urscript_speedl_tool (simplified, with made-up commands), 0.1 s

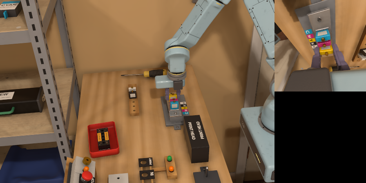R 94 822 1138, 0 100 4, -100 0 -5, 28. Base. Camera 1755, -4 57 82, 100 7 0

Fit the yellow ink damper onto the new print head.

speedl(in_tool([0.005, 0.002, 0.030, 0.00, 0.00, 0.00]), a=5)
rq_move(252)
set_base([0.000, 0.000, 0.00])
